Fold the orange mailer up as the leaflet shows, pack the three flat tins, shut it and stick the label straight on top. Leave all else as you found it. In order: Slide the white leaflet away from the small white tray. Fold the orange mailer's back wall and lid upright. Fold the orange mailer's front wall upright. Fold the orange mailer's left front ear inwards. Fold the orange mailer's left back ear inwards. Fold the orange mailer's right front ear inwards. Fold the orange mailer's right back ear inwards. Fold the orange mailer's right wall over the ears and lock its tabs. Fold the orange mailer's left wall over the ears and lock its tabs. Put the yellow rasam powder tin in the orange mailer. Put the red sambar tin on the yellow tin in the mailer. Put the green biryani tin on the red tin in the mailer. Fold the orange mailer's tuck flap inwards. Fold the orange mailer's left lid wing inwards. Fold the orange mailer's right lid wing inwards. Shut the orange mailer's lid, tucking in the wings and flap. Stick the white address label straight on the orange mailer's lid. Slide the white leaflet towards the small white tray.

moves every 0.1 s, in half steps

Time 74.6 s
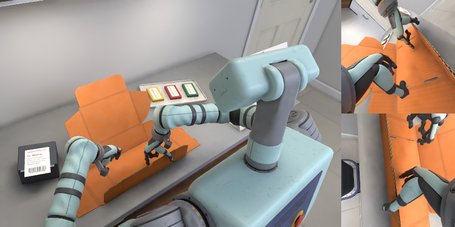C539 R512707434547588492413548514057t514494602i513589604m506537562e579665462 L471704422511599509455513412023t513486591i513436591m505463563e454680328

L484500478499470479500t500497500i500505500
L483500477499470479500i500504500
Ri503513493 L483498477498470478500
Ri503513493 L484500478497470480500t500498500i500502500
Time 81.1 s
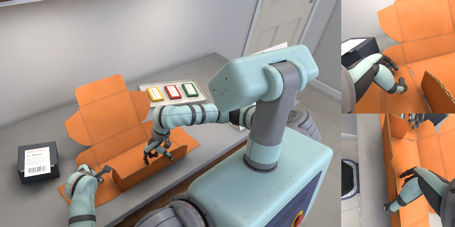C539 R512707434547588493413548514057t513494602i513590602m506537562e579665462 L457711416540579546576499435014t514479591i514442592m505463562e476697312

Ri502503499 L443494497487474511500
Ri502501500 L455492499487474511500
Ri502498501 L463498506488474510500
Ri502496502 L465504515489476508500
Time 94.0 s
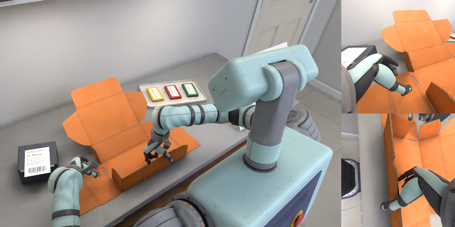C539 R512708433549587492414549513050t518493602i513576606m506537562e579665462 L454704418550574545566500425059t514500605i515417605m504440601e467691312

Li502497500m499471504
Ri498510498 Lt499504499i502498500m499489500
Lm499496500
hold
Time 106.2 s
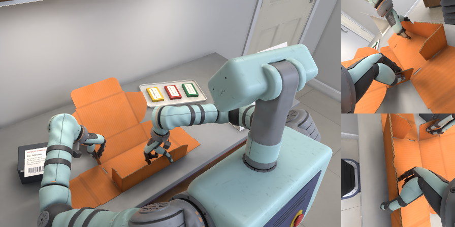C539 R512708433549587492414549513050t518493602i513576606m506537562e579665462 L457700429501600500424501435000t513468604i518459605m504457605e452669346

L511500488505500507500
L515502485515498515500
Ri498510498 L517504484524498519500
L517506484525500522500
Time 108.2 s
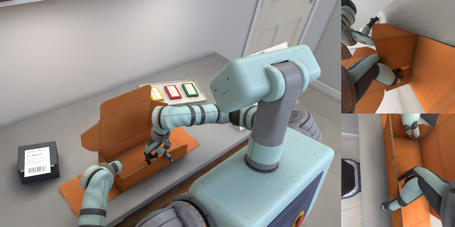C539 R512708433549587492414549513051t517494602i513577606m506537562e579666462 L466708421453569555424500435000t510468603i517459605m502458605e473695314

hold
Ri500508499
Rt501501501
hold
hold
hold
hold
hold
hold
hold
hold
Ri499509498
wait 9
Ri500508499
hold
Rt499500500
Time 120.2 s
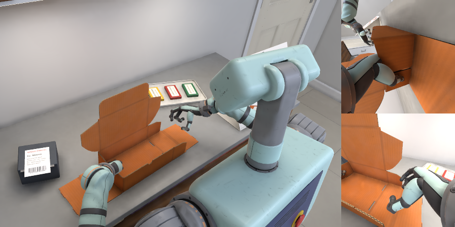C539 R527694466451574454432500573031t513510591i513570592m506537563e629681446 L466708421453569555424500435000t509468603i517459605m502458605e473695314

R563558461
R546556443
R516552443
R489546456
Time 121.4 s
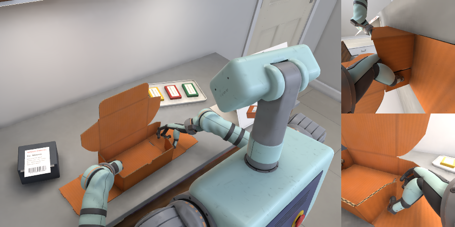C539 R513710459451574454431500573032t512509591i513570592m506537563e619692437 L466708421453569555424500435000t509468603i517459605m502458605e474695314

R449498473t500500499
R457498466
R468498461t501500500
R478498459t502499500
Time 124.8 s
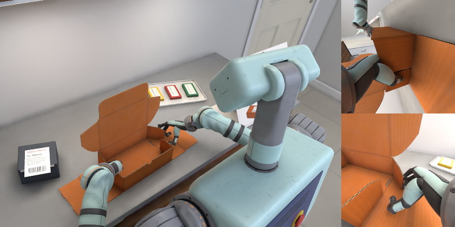C539 R514710463451574454431500573032t512509591i513570591m505537562e619690440 L466708421453569555424500435000t509468603i517459605m502459605e473695314

R483496442e491522470
R471498447
R462498455i500498501
R455498465
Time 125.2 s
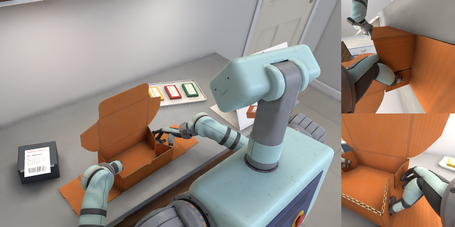C539 R508710452451574454431500573032t512509591i513570591m505537562e615694434 L466708421453569555424500435000t509468603i517459605m502459605e473695314

R454498476
R456498484t501500500
R462500491
R477500497
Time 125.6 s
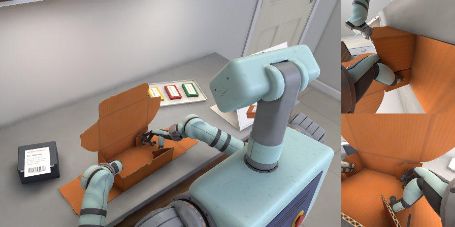C539 R499710449451574454431500572031t513509591i513569592m505537562e606696434 L466708421453569555424500435000t509468603i517459605m502459605e473695314

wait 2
Ri500501499
Rt500501500
R502498501
R521500504
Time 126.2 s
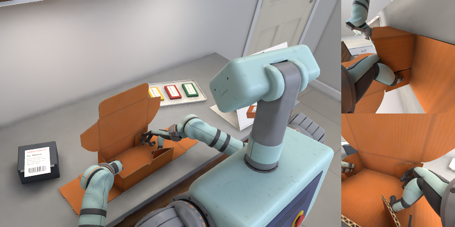C539 R500710449451574454431500572030t513510591i513569591m505537562e606696434 L466708421453569555424500435000t509468603i517459605m502459605e473695314

R541504508i500501500
R552506521i500501500
R555504533t501499500
R554494544
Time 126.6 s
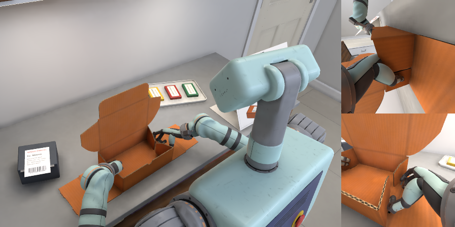C539 R512711455451574454431500573031t513510591i513570591m505537562e616694435 L466708421453569555424500435000t509468603i517459605m502459605e473695314

R552484547t500499500
R531486532e526484511
hold
R500498500
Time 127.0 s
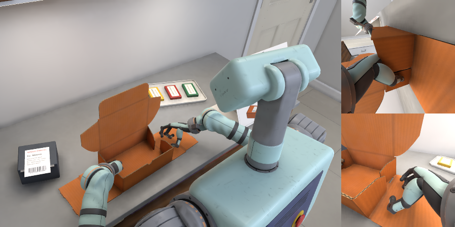C539 R517709460451574454431500572032t513509591i513570591m505537562e622690438 L466708421453569555424500435000t509468603i517459605m502459605e473695314

hold
hold
R506498510511490501500
R514498521521480504500
R517498524523476503500
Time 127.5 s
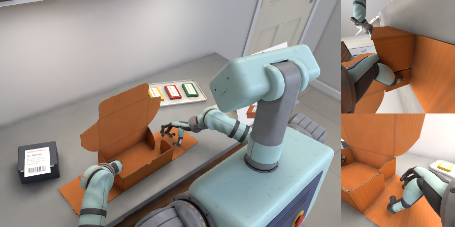C539 R519709463454577456426493567032t513509591i513570591m505537562e624688440 L466708421453569555424500435000t509468603i517459605m502459605e474695314

R517496524523474503500
R517496524523476503500
R517496524523476503500
R515496524523476503500
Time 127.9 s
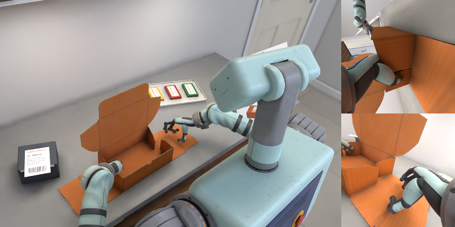C539 R523709468460584463415481549032t513509591i513570591m505537562e627683444 L466708421453569555424500435000t509468603i517459605m502459605e474695314

R515496524523476503500
R517498524521474502500
R517498523521476502500
R517496523523476503500
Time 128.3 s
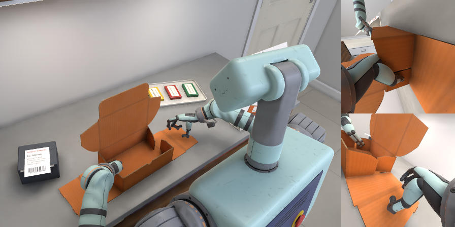C539 R527709474464588471408472528032t513509591i513570591m505537562e628680447 L466708421453569555424500435000t509468603i517459605m502459605e474695314

R517496523523476503500
R515498524523476503500
R515498524524476501500
R517498523524476501500
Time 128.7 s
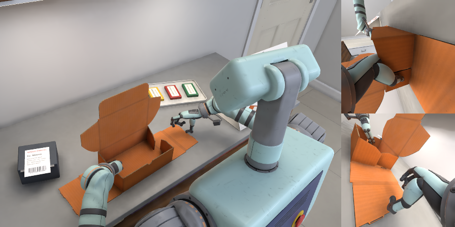C539 R531709480466592481406466504032t513509591i513570591m505537562e627679448 L466708421453569555424500435000t509468603i517459605m502459605e474695314

R517498523523474503500
R517496523523476503500
R515498519521478502500
R506510510513486500500
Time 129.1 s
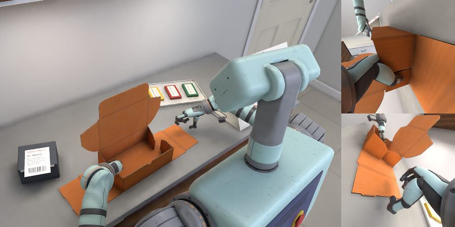C539 R535709485466594491408465480032t513509591i513570591m505537562e626678450 L466708421453569555424500435000t509468603i517459605m502459605e474695314

R497520501
R494524495
R493522492
R491512491
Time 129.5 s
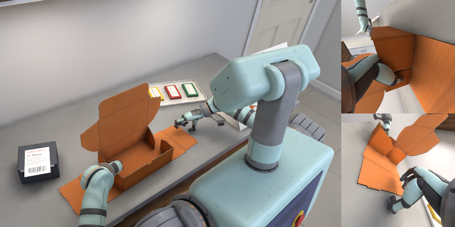C539 R534714485467594492409466478032t513509591i513570591m505537562e624680449 L466708421453569555424500435000t509468603i517459605m502459605e474695314

R489504490500500500500
R486504488
R486504488
R486504488
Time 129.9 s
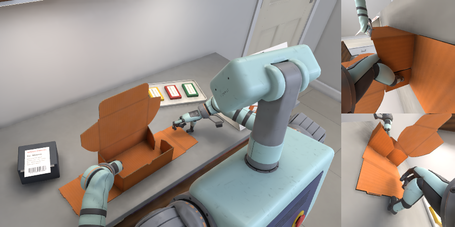C539 R532714483467594493408466478032t511509591i513570591m505537562e624681449 L466708421453569555424500435000t509468603i517459605m502459605e474695314

R486504488t502500500
R488504489t503501500
Rt505502500
R490500493497500505500
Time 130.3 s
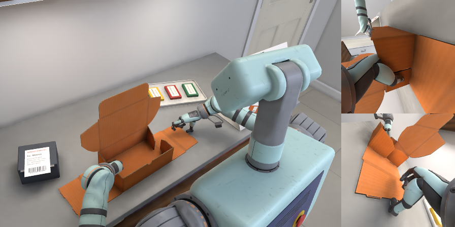C539 R532714482468594493408467478034t509507591i513570591m505537562e623681449 L466708421453569555424500435000t509468603i517459605m502459605e473695314

R490494493496500507500t506503499
R489490492496502507500t507504499e497514489
R489486490497502510500t507505499
R489484490497500510500t507506498
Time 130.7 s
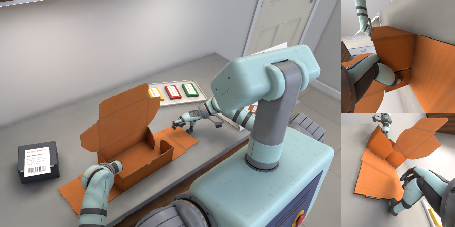C539 R532712482463593492410462478035t510506592i513570591m505537562e623682447 L466708421453569555424500435000t509469604i517460604m502459604e473696314

R489484490496502512500
R489482490495502513500t507507497
R488480489495502513500t507507497
R487478486494502515500t507508496
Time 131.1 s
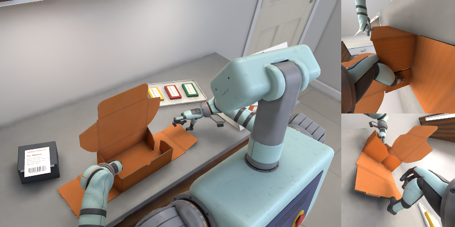C539 R531708481456589490414454479030t515510591i513570591m505537562e624683446 L466708421453569555424500435000t509469604i517460604m503460604e473696314

R489476490493502517500t501501499
R495474493495500518500t496497501
R495476493497500519500t496495501
R493476492494500520500t497497501
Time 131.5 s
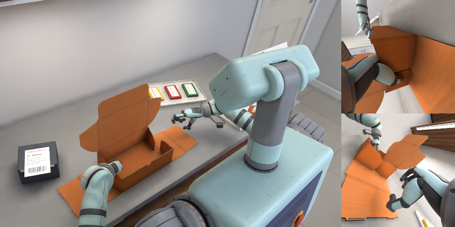C539 R528703479444582487420443481030t514511591i513570591m505537562e623686443 L466708421453569555424500435000t509469604i517460604m503460604e473696314

R490476488493500521500
R490476485495500522500t499499500
R488478485495500522500
R486478484495500522500
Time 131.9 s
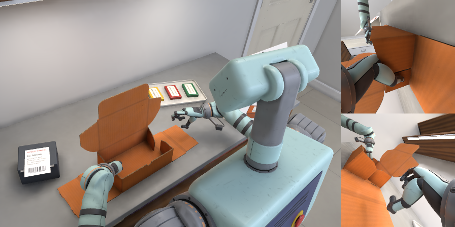C539 R526698476431571484431429483031t513509591i513570591m505537562e622690438 L466708421453569555424500435000t509469604i517460604m503460604e473696314

R484480483494500520500
R482482482494500515500
R482486482497500510500
R488492489
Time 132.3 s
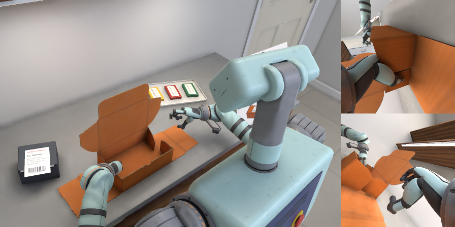C539 R522694472423562482440421486032t513509591i513570591m505537562e619693435 L466708421453569555424500435000t509469604i517460604m503460604e473696314

R498498499
R515504515500502500500
R528508528500508500500
R533512533500518500500
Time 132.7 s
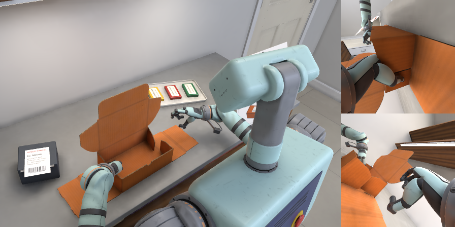C539 R525695475423561484440421488032t513509591i513570591m505537562e620693434 L466708421453569555424500435000t509469604i517460604m503460604e473696314

R532516535500528500500
R532518535500532500500
R529516531500530500500
R518508518501520498500
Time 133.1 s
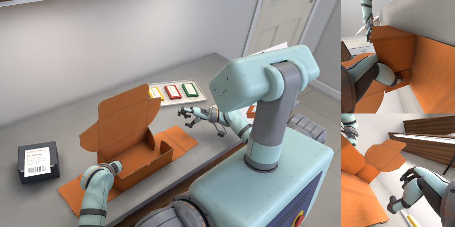C539 R532698483421561501439421501032t513509591i513570591m505537562e623696427 L466708421453569555424500435000t509469604i517460604m503460604e473696314

hold
hold
hold
R502508501500494487500
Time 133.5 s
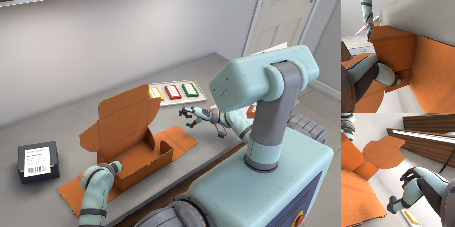C539 R533699484421562504438421503032t513509591i513570591m505537562e624696426 L466708421453569555424500435000t509469604i517460604m503460604e473696314

R502518501503486472500
R502522501503484468500
R502520501501486467500
R503520499502486465500
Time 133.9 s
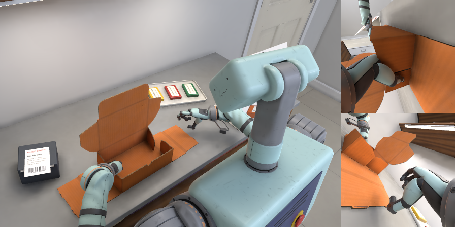C539 R534704483437578497422437494032t513509591i513570591m505537562e627690436 L466708421453569555424500435000t509469604i517460604m503460604e473696314

R502520501502484465500
R500520500502484465500
R501522498503486468500
R499528497503490477500
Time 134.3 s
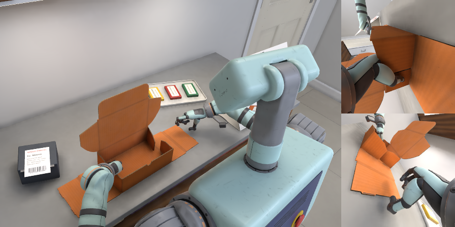C539 R535710483460591493410459483032t513509591i513570591m505537562e627682446 L466708421453569555424500435000t509469604i517460604m503460604e473696314

R497532496501494485500
R494518495
R491508491
R486506488
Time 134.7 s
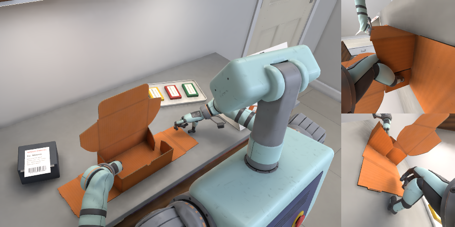C539 R534714482467594493408466480031t511510591i513570591m505537562e625681447 L466708421453569555424500435000t509469604i517460604m503460604e473696314

R484506487
R486506488t502499500
R488506489t503499500
R489506490
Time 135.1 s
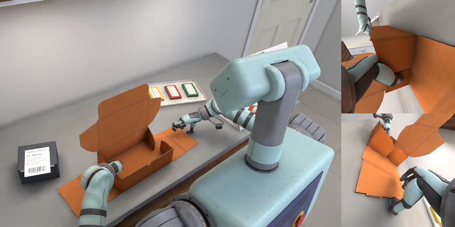C539 R532714481467594494408467480033t510508591i513570591m505537562e625682447 L466708421453569555424500435000t509469604i517460604m503460604e473696314

Rt505501500
Rt506501500
Rt507502500
R490506493t508502500
R489506492
Rt508503499
R488504489t508503499
Rt509504499
hold
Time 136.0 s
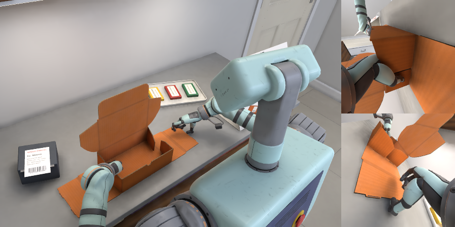C539 R532714481468594494408467480033t510507591i513570591m505537562e625681448 L466708421453569555424500435000t509469604i517460604m503460604e473696314

Rt510505499
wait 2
R488500489t510506498
R489496490497500505500
R489494490495502509500
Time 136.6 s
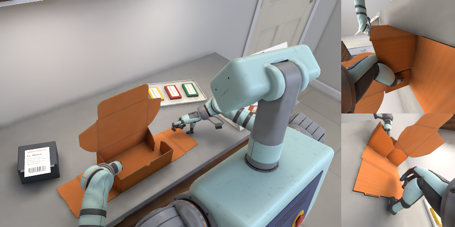C539 R532713480467594493408467479033t513508592i513570591m505537562e625681448 L466708421453569555424500435000t509470604i517461604m503461604e473696314

R489490490497502510500t508506497
R488488489497502510500t507507497
R488486489495502509500
R488488489497502510500t506507496
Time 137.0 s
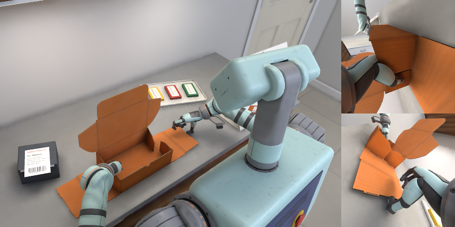C539 R532711480462592492410462480033t514508592i513570591m505537562e625682447 L466708421452569555424500435000t509471604i517462603m503462603e473696314

R488490489498502508500t505507496
R488494489497502505500
hold
Rt504505497
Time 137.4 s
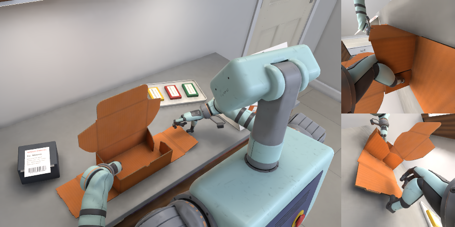C539 R532710480460591492411459480031t515510591i513570591m505537562e626682446 L466709421452569554424499434000t509472604i517463603m503462603e473696314

R486500488t503505497
R486498488498502504500
R486492488497502510500t503504497
R486486488495502513500
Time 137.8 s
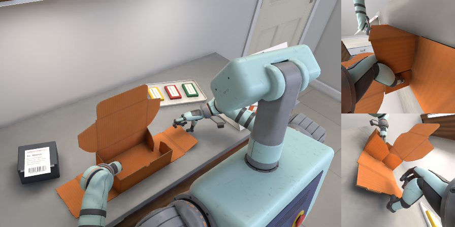C539 R532709480458590491412457480030t514511590i513570591m505537562e626683446 L466709421452569554424499434000t509472604i517463603m503462603e473696314

R484480487495502518500t503503498
R482480486494502520500t503502498
R482480486494502520500t503501498
R482482484493502521500
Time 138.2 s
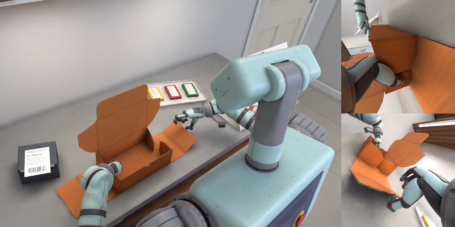C539 R531703479448585489418447481028t514513590i513570591m505537562e626684444 L466709421452569554424500434000t509472604i517463603m503462603e473696314

R480482483495502522500t502499499
R478484482494502524500t502497499
R478486482494502524500
R478488482494502524500t501495500
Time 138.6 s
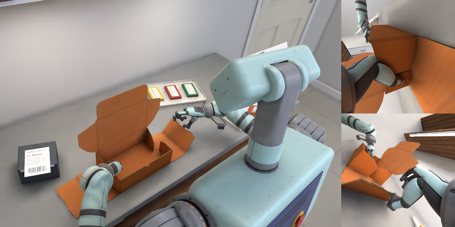C539 R528698476435575486427434484027t515514589i513570591m505537562e625688440 L466709421452569555424500434000t508472604i517463603m503462603e473696314

R477488479493500526500t500494500
R477488479494500524500t500493500
R476490481497502519500t500493500
R478494482498502512500t500493499
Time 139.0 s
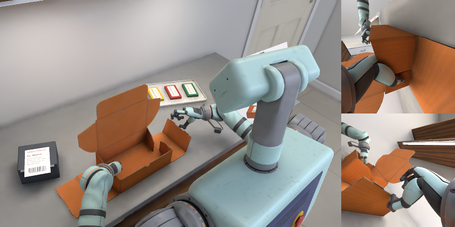C539 R524693472425564484437423486029t514512590i513570591m505537562e621693435 L466709421453569555424500435000t508472604i517463603m503462603e473696314

R486498488t500493499
R496496498
R514502512499502502500t500498498
R529508526499508502500
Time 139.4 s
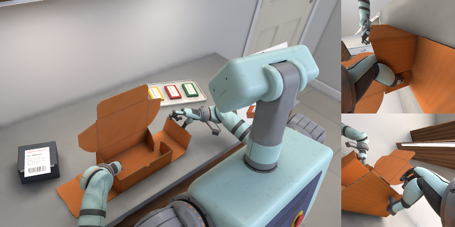C539 R523694471423562484439422487034t513506591i513570591m505537562e620694433 L466709421453569555424500435000t508472604i517463603m503462603e474696314

R534514534499518502500
R534516534500528500500t500500498
R534516534500532500500
R531516532500530500500t499501499
